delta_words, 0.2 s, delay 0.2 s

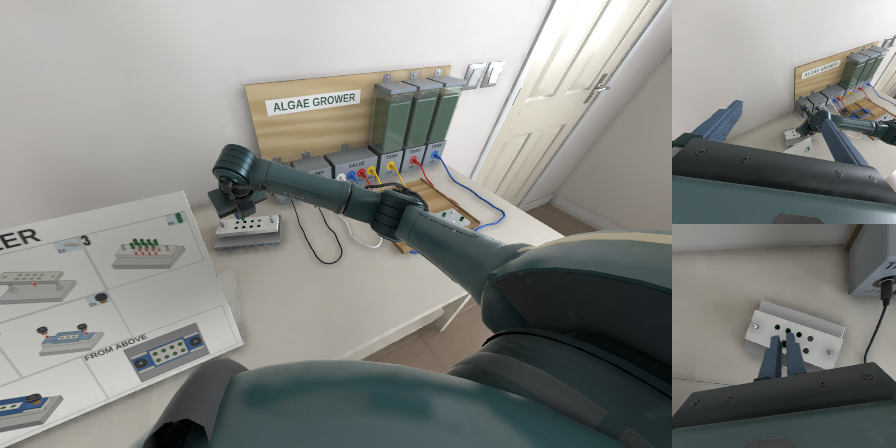R -244 376 438, -33 85 40, 77 0 64, 8. L -325 -32 186, 5 35 94, 95 26 -15, 110. Base. Head -26 43. Camera 1328, 0 69 73, 100 0 0

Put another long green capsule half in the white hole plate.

R left 8 down 15 tipaway 0 close 1 L right 0 B500500500
